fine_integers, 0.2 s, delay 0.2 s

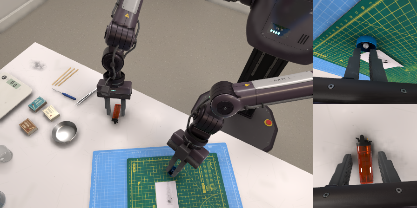R 551 -420 18, 32 15 -93, 42 -91 0, 41. L 646 -142 34, 55 -16 -82, 23 97 -3, 13. Camera 894 -86 765, -50 -25 -83, -49 87 3
55069,-41978,1771,-29433,-6487,-5437,4132,64572,-14234,3433,2838,25203,-1324,1341

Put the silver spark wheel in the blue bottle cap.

55037,-41899,2438,-29444,-6493,-5443,4188,64563,-14162,4056,2829,25187,-1340,2238
